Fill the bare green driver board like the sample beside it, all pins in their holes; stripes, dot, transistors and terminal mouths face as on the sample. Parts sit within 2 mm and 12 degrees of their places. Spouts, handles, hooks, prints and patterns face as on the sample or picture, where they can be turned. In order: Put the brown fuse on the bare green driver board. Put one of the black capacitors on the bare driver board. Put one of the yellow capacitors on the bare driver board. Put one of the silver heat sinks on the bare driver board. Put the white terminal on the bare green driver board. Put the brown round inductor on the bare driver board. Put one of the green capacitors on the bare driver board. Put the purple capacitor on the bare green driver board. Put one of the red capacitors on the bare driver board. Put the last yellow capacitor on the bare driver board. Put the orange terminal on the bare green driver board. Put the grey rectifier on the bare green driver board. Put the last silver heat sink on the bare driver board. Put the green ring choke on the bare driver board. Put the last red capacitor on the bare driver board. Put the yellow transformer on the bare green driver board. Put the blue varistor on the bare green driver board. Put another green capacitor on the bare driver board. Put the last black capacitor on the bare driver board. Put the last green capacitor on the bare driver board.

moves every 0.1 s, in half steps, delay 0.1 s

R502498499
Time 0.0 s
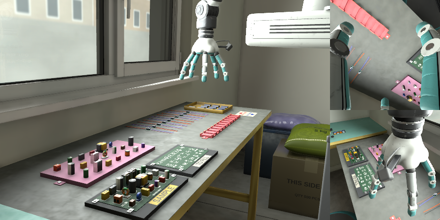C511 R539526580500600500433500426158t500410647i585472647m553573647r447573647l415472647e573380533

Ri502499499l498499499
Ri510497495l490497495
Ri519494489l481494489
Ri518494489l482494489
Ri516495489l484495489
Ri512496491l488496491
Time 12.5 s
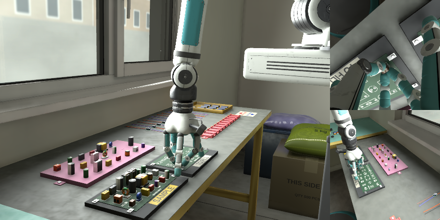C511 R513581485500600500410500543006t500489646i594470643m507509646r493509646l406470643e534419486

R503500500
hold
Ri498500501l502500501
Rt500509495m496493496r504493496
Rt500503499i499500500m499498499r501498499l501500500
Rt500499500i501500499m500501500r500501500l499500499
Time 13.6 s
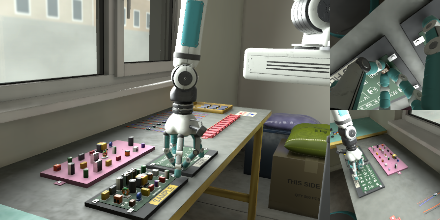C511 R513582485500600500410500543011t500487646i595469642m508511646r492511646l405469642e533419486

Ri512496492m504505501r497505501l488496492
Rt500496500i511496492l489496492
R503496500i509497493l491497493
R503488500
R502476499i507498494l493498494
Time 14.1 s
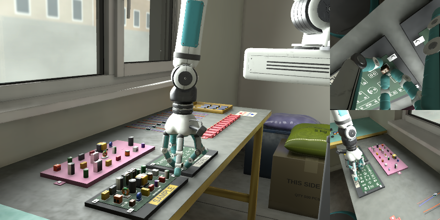C511 R513582485500600500410500543023t500480646i607465635m512516647r489516647l393465635e534419486

R497464500500496500500i504499496l496499496
R488460497500490500500i503499497l497499497
R466464491500476500500i502499497l498499497
R439472483500458500500
R410484478500438500500i502499498l498499498
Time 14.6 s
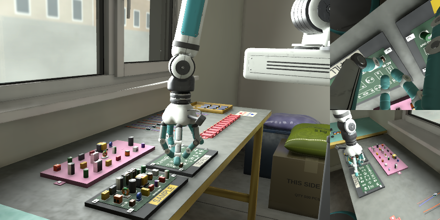C511 R508573484500600500405500531024t500480646i610465632m512516647r489516647l390465632e538413485

R392496474500424500500
R385500472500418500500
R384498470500418500500i504499496l496499496
R385496472500418503500
R384498470500418503500
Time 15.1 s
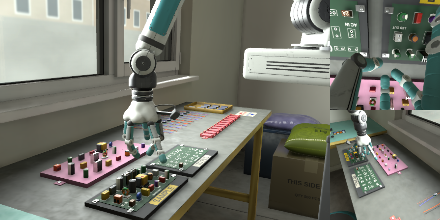C511 R478572476501600500407501462024t500480646i610464632m512516647r489516647l390464632e531424481

R384498470498418501500i503499498l497499498
R384498470500418500500
R388498472500420503500
R398500475500426503500
R420500481500442503500
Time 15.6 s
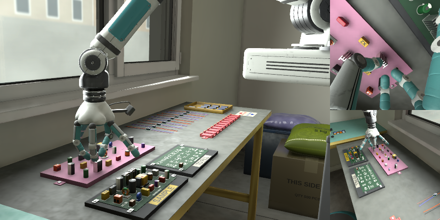C511 R448572468501600500458500409024t500480646i612464630m512516647r489516647l388464630e522443478

R446502486500460503500
R474500492500480503500
R492500499
R500498500
R503498500500500500500
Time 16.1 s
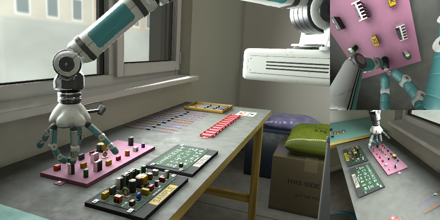C511 R437573466500600500482500402024t500480646i612464629m512516647r489516647l388464629e520451477

hold
hold
R502506499
R502514499
R502518499
R503516500
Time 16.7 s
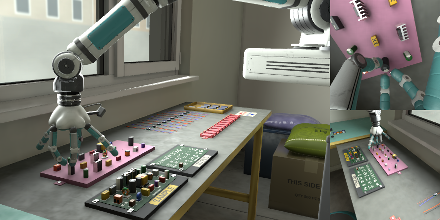C511 R437576466500600500482500402024t500480646i612464629m512516647r489516647l388464629e519453477

R503508500
hold
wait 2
Rt500503500m498497500r502497500
Rt500504500m497496500r503496500
Rm497496500r503496500
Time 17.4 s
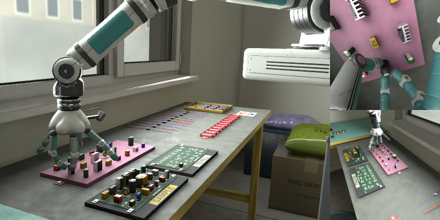C511 R437578466500600500482500402019t500482646i612464629m510514647r490514647l388464629e519454477

Rt500504501m497495500r503495500
Rt500504501m497495500r503495500
Rt500502498m498498498r502498498
Rt500507495i497501503m495494495r504495495l503501503
Rt500512492i494502505m493491493r506491493l506502505
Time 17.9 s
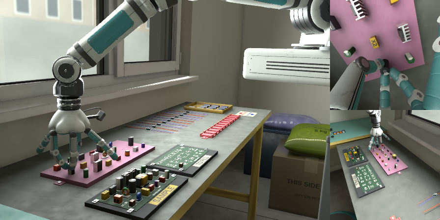C511 R437578466500600500482500402014t500484647i612464630m509512647r492511647l388464630e519454477

R503492500t500513492i494502505m493491493r507491493
R503480500t500512493i494502505r506491494l506502505
R503466500i494502505l506502505
R503456500i494502504l506502504
R511454504i494502504l506502504
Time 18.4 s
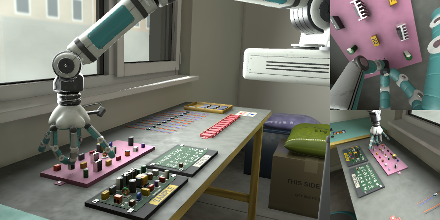C511 R437572466500600500482500402012t500485646i603467638m508511646r492511646l397467637e520450477

R521462511i493502504l507502504
R544474525i493502504l507502504
R571488541i493502504l507502504
R594494554i494502503l506502503
R606498563i494502503l506502503
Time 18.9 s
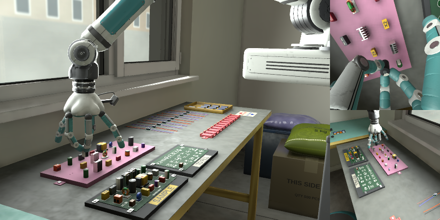C511 R451567474500600500482500402012t500485646i593470643m508511646r492511646l407470643e525434481

R610498565
R612498565
R612498565
R611498564502498499500
R610498565
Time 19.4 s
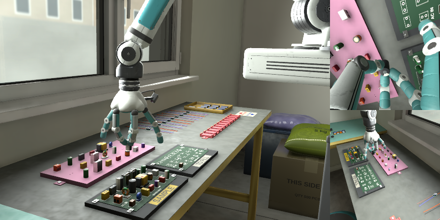C511 R480567491500600500482500402012t500485646i589471645m508511646r492511646l411471645e535417491

R608498563
R599502558
R581512547
R554524532
R529534515
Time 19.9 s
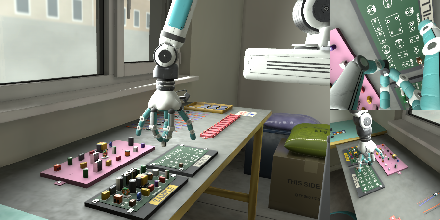C511 R502569505500600500483500402012t500485646i589471645m508511646r492511646l411471645e540412499

R512534506
R504528502
R503518500
hold
hold
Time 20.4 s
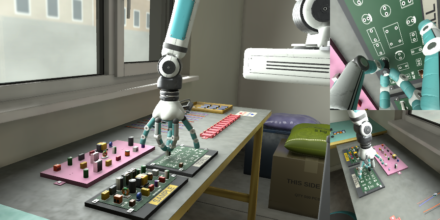C511 R504576506500600501483501402012t500485646i589471645m508511646r492511646l411471645e536417500

hold
R501498502
hold
R502500503
hold
R503504500498500501500
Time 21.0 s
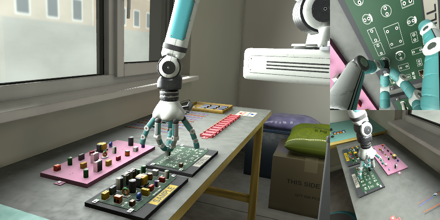C511 R504576506500600501483501402012t500485646i589471645m508511646r492511646l411471645e536417501

R502508499
R503508500
hold
R503500500m493492495r506492495
hold
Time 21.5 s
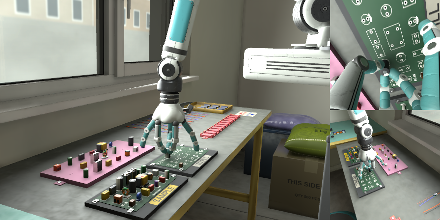C511 R504578506500600500483500402012t500485646i589471645m508511646r492511646l411471645e535418501

hold
Rt500508495m495494496r505494496
Rt500502499m499498499r501498499
Rt500499500m500501500r499500500
Rm500501500r500501500
Rt500499500m500501500r500501500
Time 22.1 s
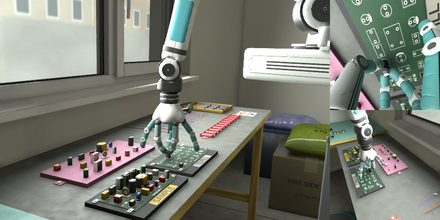C511 R504578506500600500483500402016t500483646i589471645m509513647r491512647l411471645e535418501

Rm501501500r500501500
Rt500498500m502502500r498502500
Rt500498499
hold
Rt500499500i511496494m501502500r499502500l489496494
R501496502i513496492r499502500l487496492
R501492502t500500501i513496492l484495490
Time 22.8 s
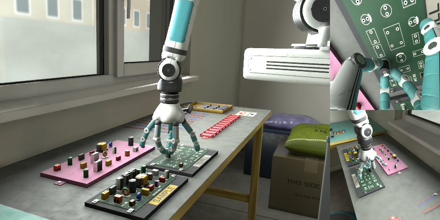C511 R504578506500600500483500402022t500480646i597469641m511515647r489515646l403469641e535418501

R502484499t500500501i512496492l486495490
R498478497500498500500i509497494l489496492
R490474493500492500500i508497494
R468478484500478500500i505498495l497499497
R444484472500462500500i503499497
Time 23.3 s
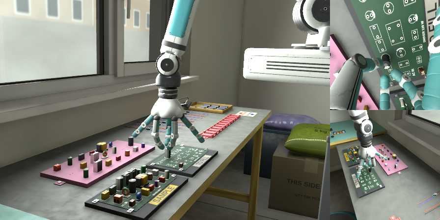C511 R500573504500600500490500400023t500480647i611464631m511516647r488516647l388463630e537415499

R416490459500446500500l499500499
R397496450500436500500l497499497
R390498448500432500500
R390498448498430501500
R392498447498430501500
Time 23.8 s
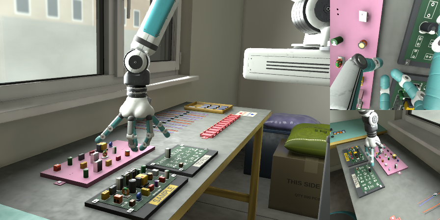C511 R474572492501600500546500411023t500480647i612463630m511516647r488516647l389464631e530424491

R392498447500432503500
R393502448500434503500
R401508452498438501500
R424514462500450500500
R451516475500466503500
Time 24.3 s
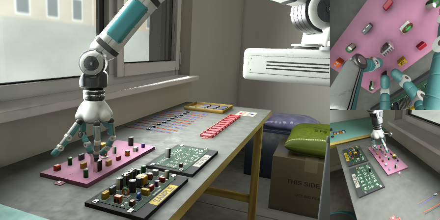C511 R447574479501600500587499450023t500480647i612463630m511516647r488516647l389464631e522442484

R476514488500484503500
R493508498
R500502500
hold
hold
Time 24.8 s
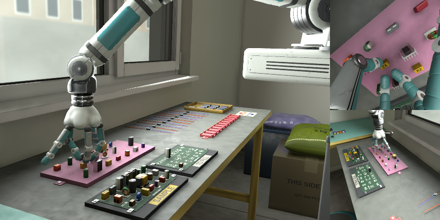C511 R443577477500600500590500457023t500480647i612463630m511516647r488516647l389464631e520447483

R503508500
R503516500
R503518500
R502512499
R503508500
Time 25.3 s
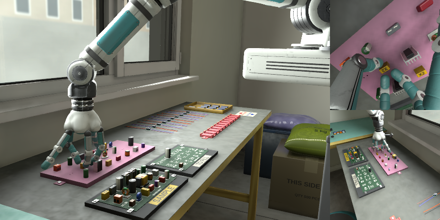C511 R443581477500600500590500457023t500480647i612463630m511516647r488516647l389464631e520450483

hold
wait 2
Rt500504500m498497500r502497500l499500499
Rt500505500m497496500r503496500
Rt500505500m497496500r503496500
Rt500505500m497495500r503496500l498499498
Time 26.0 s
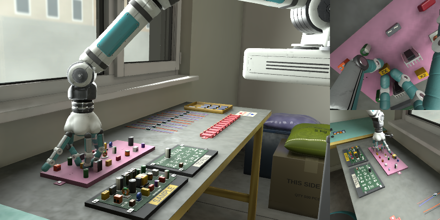C511 R443581477500600500590500457016t500484647i612463630m510513647r490513647l390464632e519450483

Rt500505500m497495500r503496500
Rt500505500m497495500r503496500
Rt500502499m499498499r501498499
Rt500506496i498501502m496495496r503495496l500500499
Rt500511493i494502505m494491493r506492494l503501502
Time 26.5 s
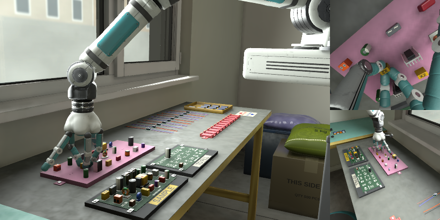C511 R443581477500600500590500457010t500487648i612463630m508510648r492511648l389464631e519450483

Rt500514491m492490492r507490493l506502505
R503490500i494502505m493490493l506502505
R503480500i494502505l504501503
R502466499i494502505l502501502
R504456499i494502504
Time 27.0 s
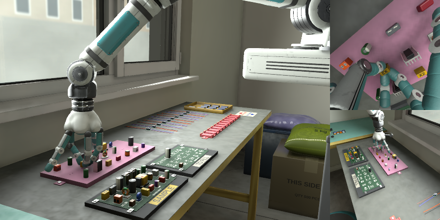C511 R443579477500600500590500457007t500489646i604466637m506510647r493510646l399467639e520447483

R511454502500504500500i494502504
R525462506500512500500i493502504
R551476514500528500500i493502504l501500501
R581488521500546500500
R606494527500560500500i495502502m494489493
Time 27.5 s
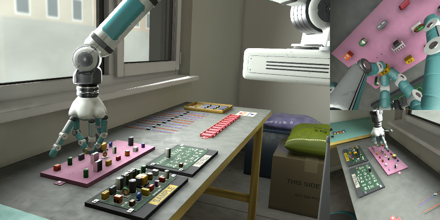C511 R451570479500600500583500444007t500489646i594469643m506510647r493510646l400467640e525434484

R621496531500570500500
R627498534500574500500i497501501
R628500533499574498500
R628500533500574497500
R627498532500574497500
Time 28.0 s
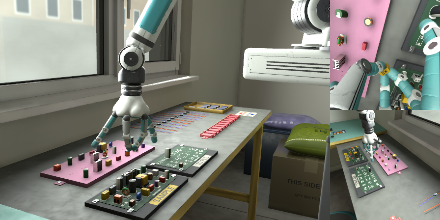C511 R482570488499600500532500405007t500489646i590471645m507509647r493510646l402468641e535417489

R627498532500572500500
R625498533500572500500
R613504530502566499500
R591512524500554497500
R562524516499536498500
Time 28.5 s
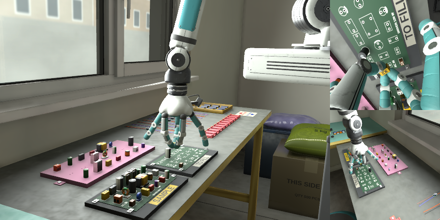C511 R514571496500600500469500405007t500489646i590471645m507509647r493510646l402468641e541410494

R533536507500518500500
R514538502500506500500
R503530500
R501516502
R504506502
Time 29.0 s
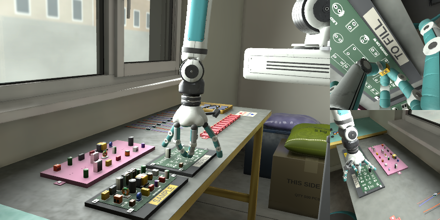C511 R520579497500600500457500410007t500489646i590471645m507509647r493510646l402468641e536416496

hold
hold
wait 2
R501500502
R501500504
R502502503
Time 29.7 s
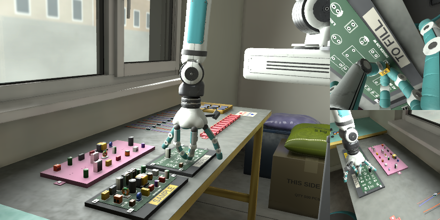C511 R520580498500600500457500410007t500489646i590471645m507509647r493510646l402468641e536417497

R503504500
R502506499
R503508500
hold
hold
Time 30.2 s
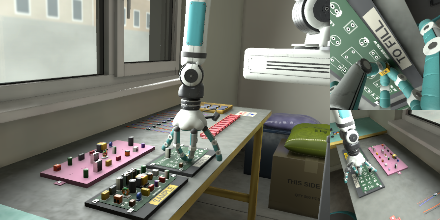C511 R520582498500600500457500410007t500489646i590471645m507509647r493510646l402468641e535418497

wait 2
Rt500512493m495489494r505490494
Rt500506497m497495497r503495497
Rt500499500m499500500r500501500l499500500
Rm500501500
Rm501501500r500501500
Rt500500499r499501500
Rt500499500m501501500l501500501
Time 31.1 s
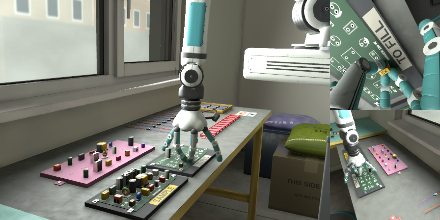C511 R520582498500600500457500410011t500487647i590471645m508511647r492511647l402468641e535418497

Rt500495500i503499499m504505500r496504500l499500500
Rt500494500i513496493m504505499r496504500l492498494
Rt500496500i516495491r498503500l490497492
Ri515495490m501501500l492497494
R502492499i510497492l494498495
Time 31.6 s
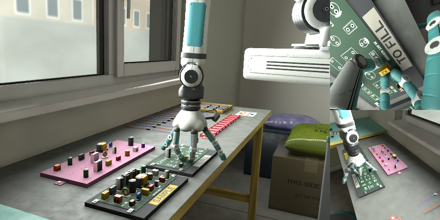C511 R520582498500600500457500410022t500481647i606466636m511516646r489515647l396466637e535418497

R502484499
R500472500i504499497l495498495
R496462498500496500500l494498495
R478460491500482500500
R453468481500464500500i504499496
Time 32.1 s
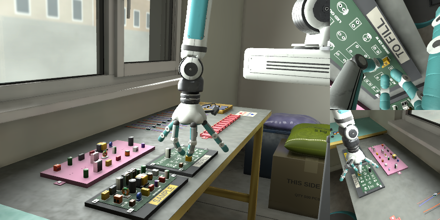C511 R518574497500600500462500407021t500481647i610464632m511515647r489515647l388464630e539412495

R423480468500446500500l499500499
R397492457500430500500i502499498
R384498453500418500500
R380498451500416500500
R381498452500416500500
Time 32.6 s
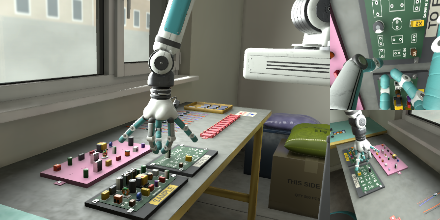C511 R490572486501600500525500403021t500481647i613463629m511515647r489515647l387464629e535418487

R382498451498416501500
R384498453500416503500
R386500453500420503500
R405502461498432501500
R431502472498450501500
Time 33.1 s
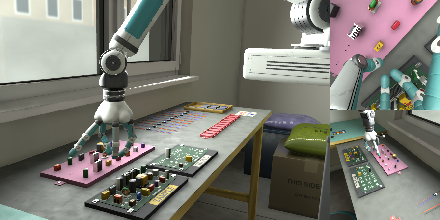C511 R460573474501600500583499445021t500481647i613463629m511515646r489515647l387464629e526432481

R461500485500470503500
R484500492500488503500
R499500498
R503500500500500500500
hold
